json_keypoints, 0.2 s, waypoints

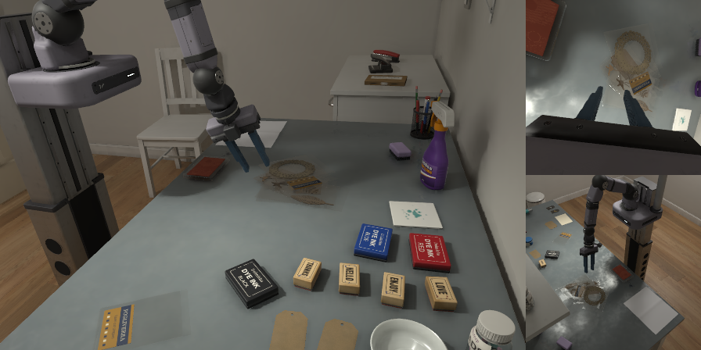R 485 108 88, 25 30 -92, 94 15 31, 50. Camera 801 -756 530, -29 84 -46, 95 30 -6
{"arm": {"points": [454.3, 71.7, 198.3, 452.1, 102.8, 77.2, 517.7, 113.2, 98.9]}}

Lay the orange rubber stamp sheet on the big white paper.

{"arm": {"points": [413.7, 96.0, 194.6, 403.8, 132.5, 75.5, 471.1, 139.8, 92.6]}}
